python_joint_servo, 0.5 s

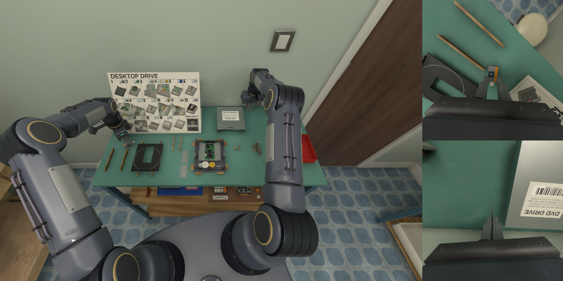R joints 14 65 -12 40 -7 61 -10, 672 -402 47, 14 -2 -99, 11 99 0, 2. L joints 10 60 10 61 -33 62 -59, 621 253 40, 0 1 -100, 94 34 0, 19. Torso joints 541. Base. Head -15 54. Camera 45 -19 725, 56 -15 -82, -26 -97 0
right.servo_j([0.243, 1.131, -0.206, 0.707, -0.130, 1.060, -0.174])
right.gripper.move(0.002)
left.servo_j([0.174, 1.050, 0.173, 1.065, -0.581, 1.075, -1.022])
left.gripper.move(0.019)
torso.move(0.541)
base.move(0.000, 0.000, 0.000)
head.move(-0.259, 0.950)

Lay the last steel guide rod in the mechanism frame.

right.servo_j([0.047, 0.899, -0.270, 1.225, -0.166, 0.825, 0.039])
right.gripper.move(0.000)
